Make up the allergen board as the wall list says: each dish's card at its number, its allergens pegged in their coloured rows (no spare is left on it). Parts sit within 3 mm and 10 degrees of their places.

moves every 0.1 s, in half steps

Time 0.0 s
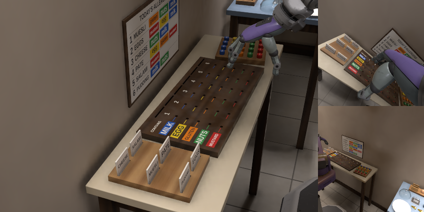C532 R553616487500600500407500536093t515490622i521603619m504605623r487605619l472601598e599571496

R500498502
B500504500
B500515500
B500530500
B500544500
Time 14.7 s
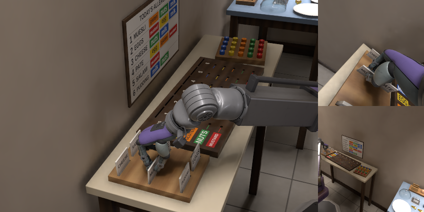C532 R490668454500600500407500536003t515536622i524554621m506554623r491531578l482532570e538626459

Rt500504499i499500500m500497499
Rt501510497i499499500m500495498r500499498l501500498
Rt501515495i499496499m500493497r500499496l502499496
Rt501514494m499492496r500499496
Ri499494498m499491496r500499496l502499496
Rt501513495r500499496l501499496
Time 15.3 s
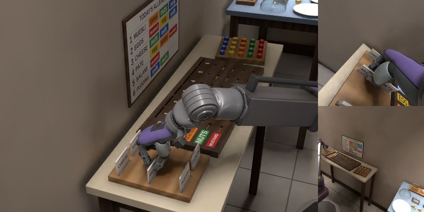C532 R490668454500600500407500536000t515539622i524554621m506553623r491530574l483531566e538626459

Rr500499496
Rr500499496l501500496
R500496502r500499496l501500496
R500494502
R502490501r500499496l500500497
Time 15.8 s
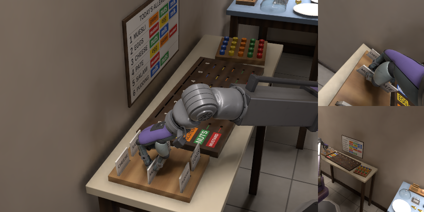C532 R489668454500600500407500536000t515538622i523553621m506552623r492529569l484530560e538625459

R502488501
R502490500r500500496
hold
hold
hold
R500492502r500501497l501501500
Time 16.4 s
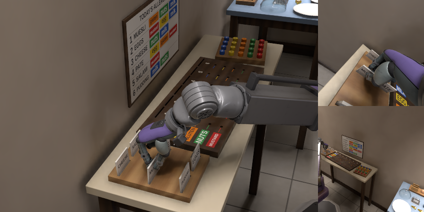C532 R490666454500600500407500536000t515538622i523553621m506552623r492528566l483530557e538624459

R500484502
R502466501
R503450503
R503438505
R501438512
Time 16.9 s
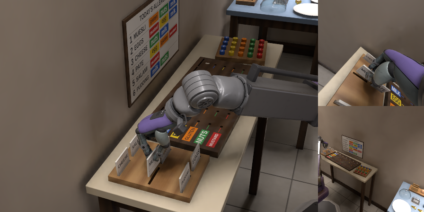C532 R490658455500600500407500536000t515538622i523553621m506552623r492529564l483531556e538617459

R504454532500500502500
R505472556501500506500
R507488589502502508500
R509494611502502510500
R509496623503502512500
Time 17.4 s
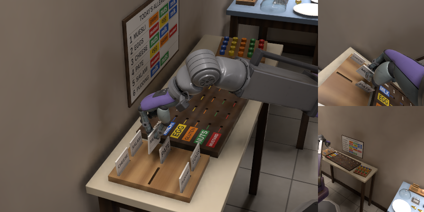C532 R490652470496600500407496537000t515538622i523553621m506552623r492529564l483531556e541613472

R512498625503500512500
R512500625503502512500
R510500625503502512500
R510498627503502512500
R510498627503502512500
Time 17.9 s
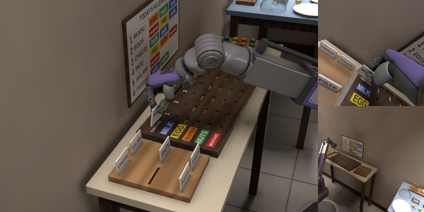C532 R492652499486599502408486537000t515538622i523553621m506552623r492529564l483531556e548617497

R511498621502502510500
R510498611502502510500
R508502591502502508500
R507510570502500508500
R505528544
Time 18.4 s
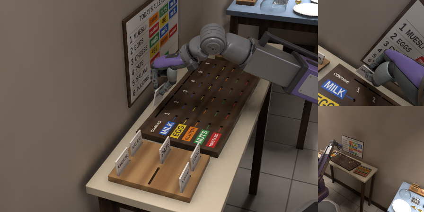C532 R493652522480598503410480538000t515538622i523553621m506552623r492529564l483531556e553620517

R504542524
R502546510
R503540503502502500500
R502524501
hold
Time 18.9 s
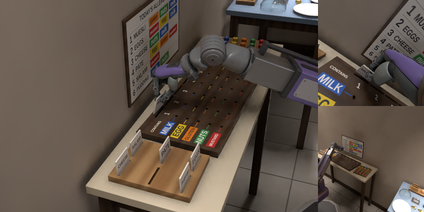C532 R494662527479598505410478538000t515538622i523553621m506552623r492529564l483531556e554629519

hold
hold
R502498501
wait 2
R504504501499496504500
R506508501
R509508502501496504500
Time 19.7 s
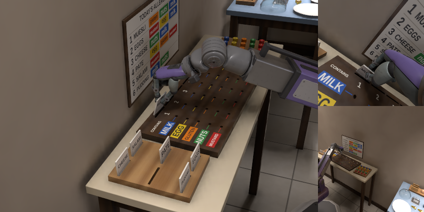C532 R494663527477597504410477537000t515538622i523553621m506552623r492529564l483531556e555630519

R506504501
R506502501
R507502502
R505502505500500498500
R503502505497500495500t502513495m499491495
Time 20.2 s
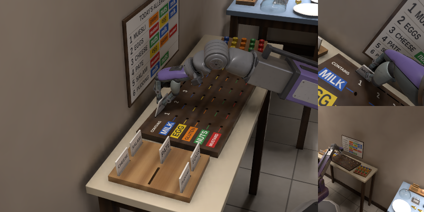C532 R495664527476597505410476536000t515538622i523553621m506552623r492529564l483531556e557632519

R497504503497500488500
R492506502498498482500
R486510503498498476500
R486514503496500474500
R488514503495500479500
